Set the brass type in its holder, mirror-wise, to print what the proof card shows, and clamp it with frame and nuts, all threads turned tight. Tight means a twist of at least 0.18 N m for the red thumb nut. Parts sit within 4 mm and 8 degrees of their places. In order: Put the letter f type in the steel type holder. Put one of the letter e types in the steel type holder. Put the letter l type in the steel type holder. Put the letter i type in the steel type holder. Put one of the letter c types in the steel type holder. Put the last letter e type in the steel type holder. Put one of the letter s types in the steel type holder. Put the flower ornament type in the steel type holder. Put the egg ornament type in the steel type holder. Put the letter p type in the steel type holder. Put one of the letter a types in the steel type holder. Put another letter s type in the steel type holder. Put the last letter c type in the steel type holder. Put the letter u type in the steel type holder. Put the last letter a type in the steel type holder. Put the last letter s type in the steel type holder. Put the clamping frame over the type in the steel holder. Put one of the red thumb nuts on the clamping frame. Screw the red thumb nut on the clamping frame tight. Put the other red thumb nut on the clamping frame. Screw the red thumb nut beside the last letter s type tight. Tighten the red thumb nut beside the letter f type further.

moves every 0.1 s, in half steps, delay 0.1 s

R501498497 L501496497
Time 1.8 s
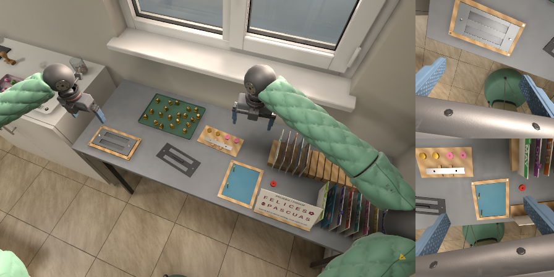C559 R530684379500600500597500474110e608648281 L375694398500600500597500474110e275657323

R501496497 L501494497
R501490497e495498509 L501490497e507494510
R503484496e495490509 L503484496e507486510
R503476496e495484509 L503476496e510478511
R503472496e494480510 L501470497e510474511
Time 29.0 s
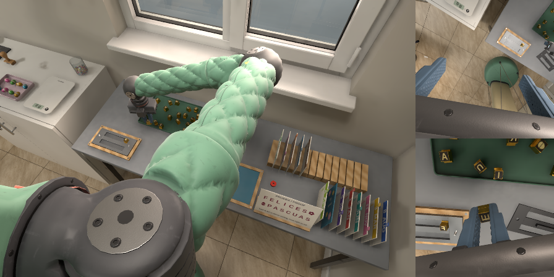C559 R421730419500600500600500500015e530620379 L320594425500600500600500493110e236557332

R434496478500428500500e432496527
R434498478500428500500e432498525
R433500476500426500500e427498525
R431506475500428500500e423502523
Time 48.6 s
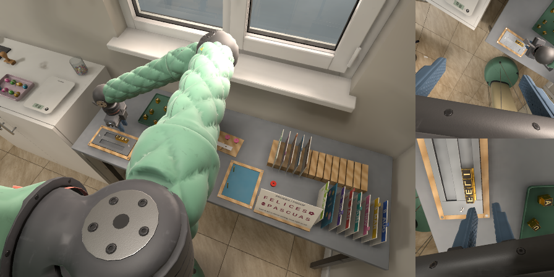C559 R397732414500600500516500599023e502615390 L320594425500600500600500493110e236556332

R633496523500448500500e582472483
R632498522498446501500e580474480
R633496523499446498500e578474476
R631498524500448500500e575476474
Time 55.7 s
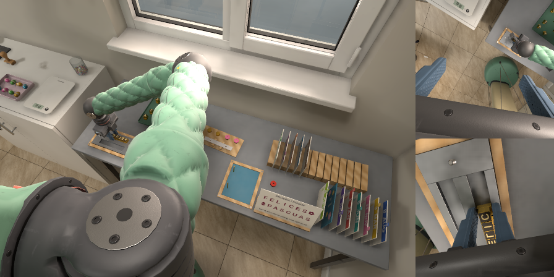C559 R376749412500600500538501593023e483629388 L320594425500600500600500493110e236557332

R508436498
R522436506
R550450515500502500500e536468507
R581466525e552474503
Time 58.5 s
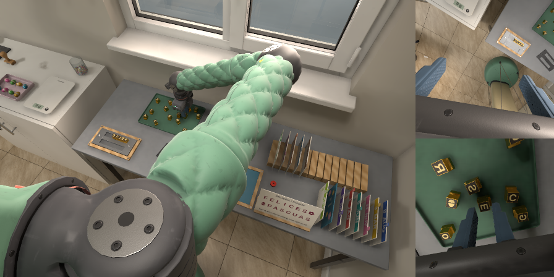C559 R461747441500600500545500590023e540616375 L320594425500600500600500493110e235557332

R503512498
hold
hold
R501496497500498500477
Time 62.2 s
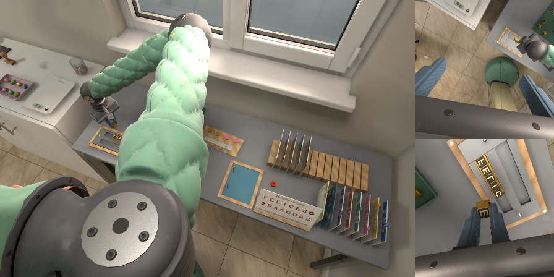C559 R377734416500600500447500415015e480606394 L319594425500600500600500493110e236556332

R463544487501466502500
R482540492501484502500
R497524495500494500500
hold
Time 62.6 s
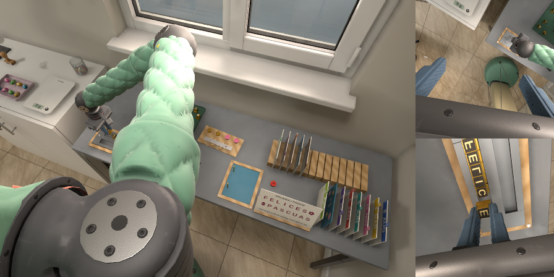C559 R372742414500600500462500408015e473612393 L319594425500600500600500493110e236556332

hold
hold
R499504498
R499510498
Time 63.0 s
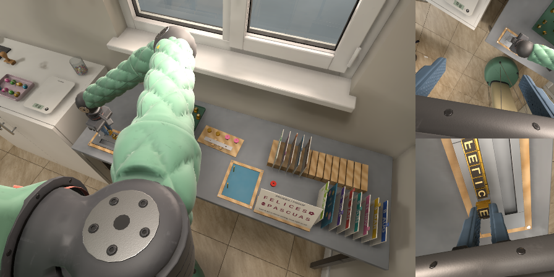C559 R372742414500600500462500407015e473612393 L320594425500600500600500493110e236556332

R501516497
R503520498
R503518498
R503514498
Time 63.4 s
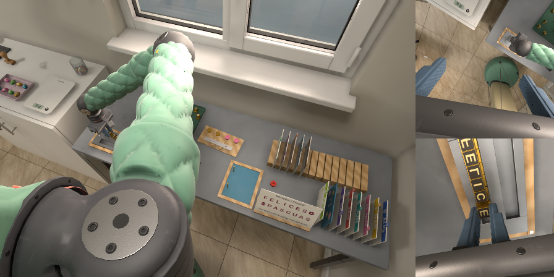C559 R372747414500600499462500407015e472616392 L319594425500600500600500493110e236556332

R502510496
R504510495
hold
hold
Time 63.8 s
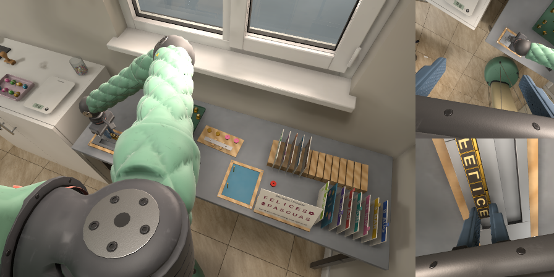C559 R372750414500600500462500407015e471618391 L320594425500600500600500493110e236556332

hold
R502498499500500500510
R502498499500500500508
hold
hold
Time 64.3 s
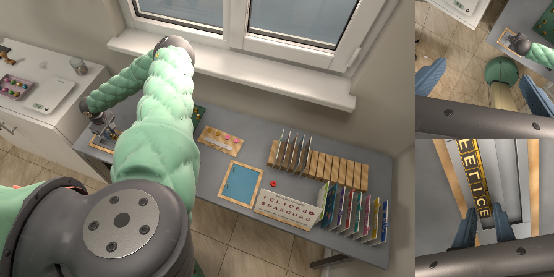C559 R372750414500600499462500407025e471618391 L320594425500600500600500493110e236556332

R501482497
R502460496e494482506
R504440500500508500500e505466509
R510434501500522500500e514468508
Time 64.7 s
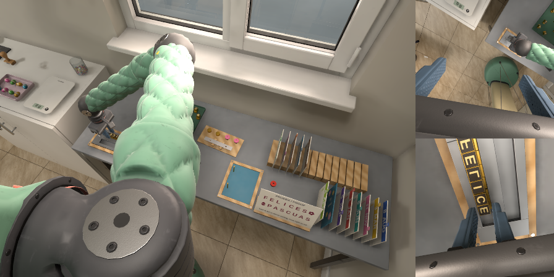C559 R372746414500600500462500407023e472615392 L320594425500600500600500493110e236556332

R525438507500538500500e529472506
R547454514500552500500e543482503
R564470519500562500500e548494500
R570480522500570500500e554500497
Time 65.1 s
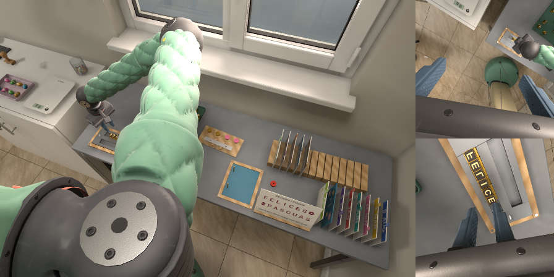C559 R377735416500600500440500420023e480607394 L320594425500600500600500493110e236556332

R570488522500572500500e550506495
R566494522500572500500e544510493
R565496521500574500500e542512492
R561496518500572500500
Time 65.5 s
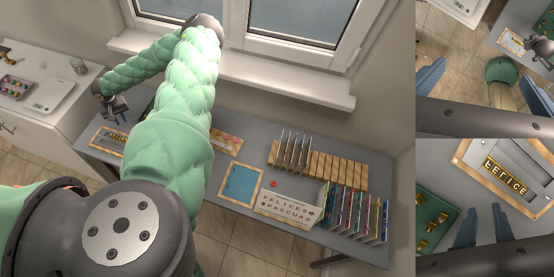C559 R392732421500600500408500461023e493605394 L320594425500600500600500493110e236556332

R561496518502572499500
R559498519502572499500
R559498519500572500500e534512490
R559496519500572500500e534508490
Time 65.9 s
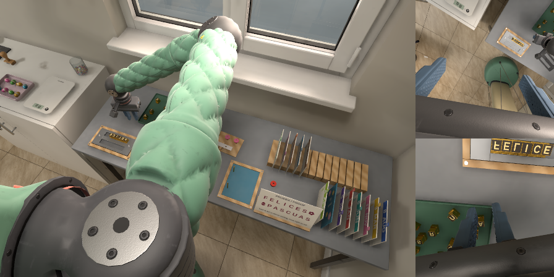C559 R404732426500600500401500514023e505606391 L320594425500600500600500493110e236556332

R560496521500574500500e531514489
R561498518500574500500e536514486
R559496519500572500500e530516488
R559496519500572500500e532516487
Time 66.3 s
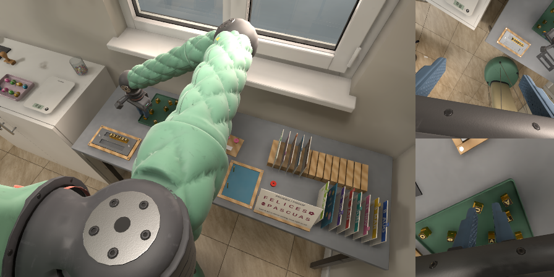C559 R417732430500600500423500564023e515606389 L320594425500600500600500493110e236556332

R562498520500572500500e533514486
R566500520500572500500e531516485
R567500521500572500500e531518482
R571502524500572500500e531518482
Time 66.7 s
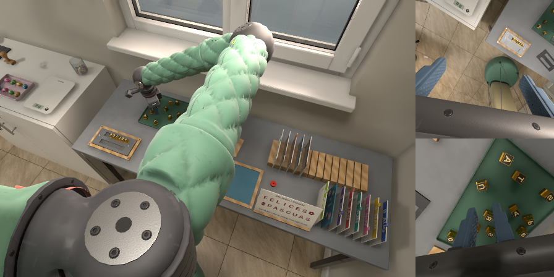C559 R430732435500600500466500594023e524607385 L320594425500600500600500493110e236557332

R573508523500568500500e528520484
R574512525500562500500e523520484
R565520521500550500500
R545530514502528499500
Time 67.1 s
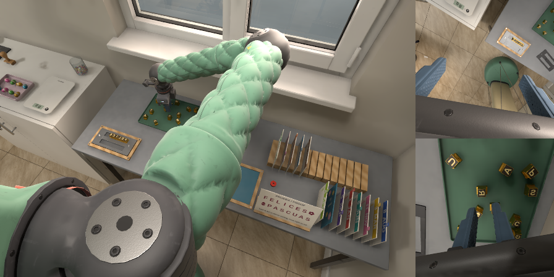C559 R447735442500600500521500598023e535610379 L320594425500600500600500493110e235556332

R524528505502510499500
R510510501500502500500
hold
hold
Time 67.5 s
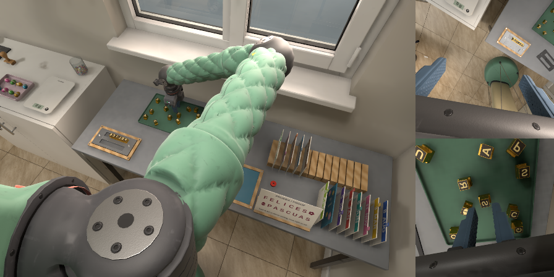C559 R451740443500600500529500596023e535612379 L320594425500600500600500493110e235557331

hold
R501512497
R501530497
R501540497500502500500
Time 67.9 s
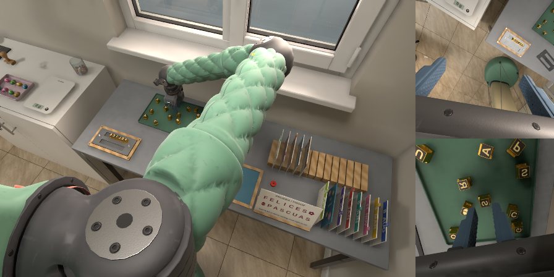C559 R451740443500600500529500596023e535613379 L320594425500600500600500493110e235557332

R499538498
R499530498e471528505
R501522495e475522505
R503510498
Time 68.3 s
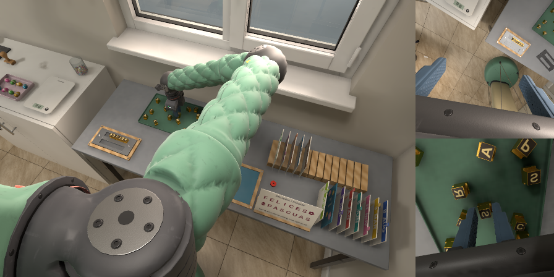C559 R451749443500600499530501595023e532619378 L320594425500600500600500493110e235557332

hold
hold
R501496497500500500477
hold
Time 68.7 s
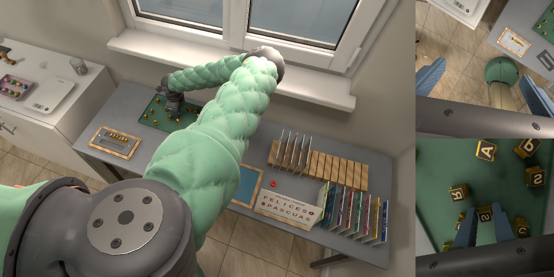C559 R451751443500600500530500595023e531619378 L320594425500600500600500493110e235557332

hold
hold
hold
hold
R502474499
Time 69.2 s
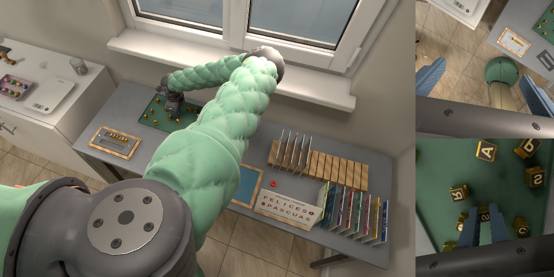C559 R451751443500600499530501595015e531619378 L320594425500600500600500493110e235557332

R501448497
R501426497e510466506
R493422492e507464508
R470430487e489472513
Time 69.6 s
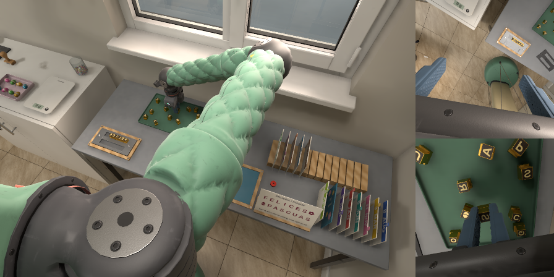C559 R451740443500600500530500595015e534614379 L320594425500600500600500493110e235557332

R441450478500502500500e466484522
R410466471
R390480464500504500500
R380488458e416518530
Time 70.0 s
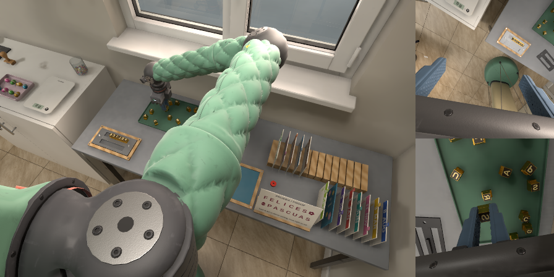C559 R436730438500600500531500595015e531608382 L319594425500600500600500493110e235557331

R379494456500504500500e407520530
R381496457e405524527
R376496456500504500500e400528522
R378496456e400526518
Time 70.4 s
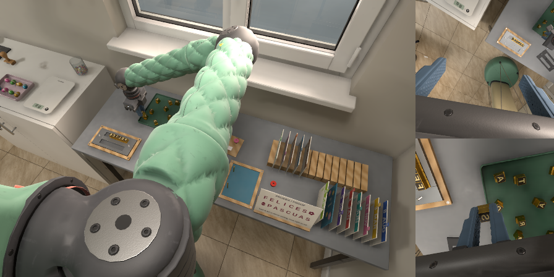C559 R409730429500600500534500594015e514610388 L319594425500600500600500493110e236557332

R377500457501504502500e393530515
R378506456501504502500e390534510
R382512459e387538504
R402526466500502500500e397546497
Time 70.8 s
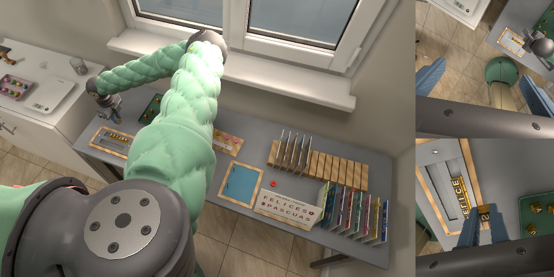C559 R383731421500600500537500593015e494615391 L320594425500600500600500493110e236556332

R424540472e413550489
R456544484501502502500e437548487
R482542492e460540486
R497526495
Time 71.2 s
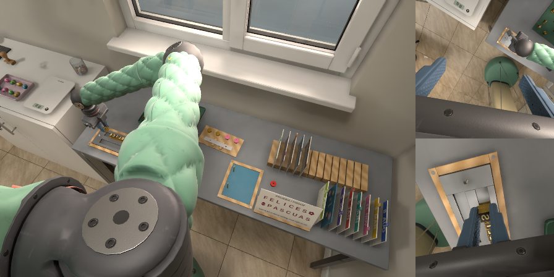C559 R368740416500600500538500593015e478623390 L319594425500600500600500493110e236556332

hold
hold
hold
R499502498
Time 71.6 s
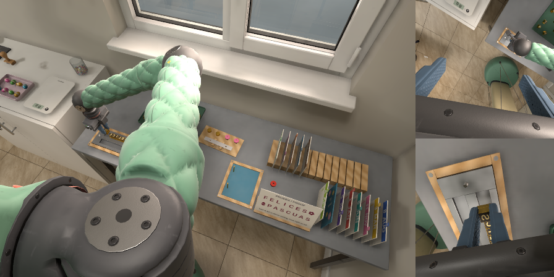C559 R368742416500600500538500593015e476625389 L320594425500600500600500493110e236556332

R500510500
R503518498
R505520497
R502518496
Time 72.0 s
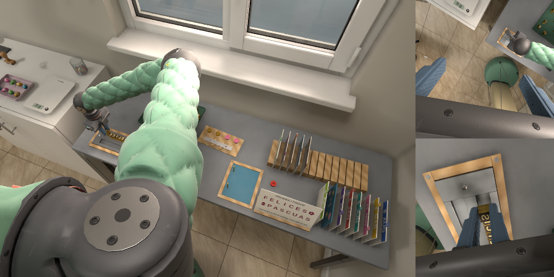C559 R368746416500600500538500593015e475627388 L319594425500600500600500493110e236556332

R502514496
R502512496
R505508497
hold
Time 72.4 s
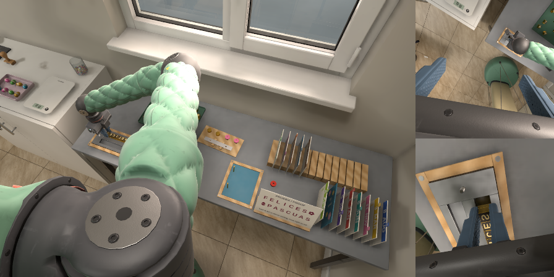C559 R368749416500600500538500593015e475630387 L320594425500600500600500493110e236556332

R503498498
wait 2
R501498497500500500510
R501498497500500500508
hold
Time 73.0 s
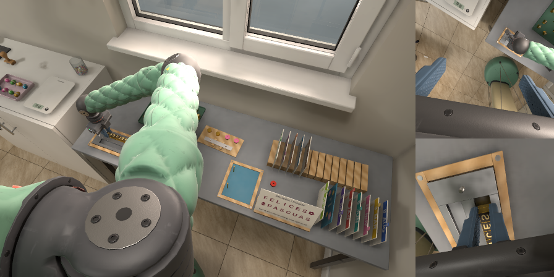C559 R368750415500600500538501593019e475630387 L320594425500600500600500493110e236556332

hold
R503484498
R503460498
R504440500e502470512
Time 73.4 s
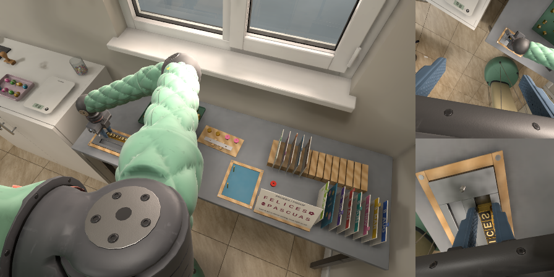C559 R369748415500600500538500593023e475630387 L319594425500600500600500493110e236556332

R509432500e506462515
R530440504
R562450511
R593468518500498500500
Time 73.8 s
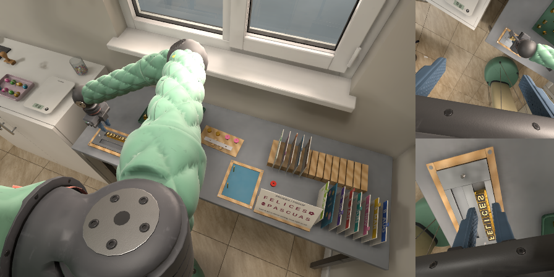C559 R373735417500600500538500593023e481621390 L319594425500600500600500493110e236556332

R617482523e583482496
R630490527e590480492
R628494526500498500500e585482488
R627498524
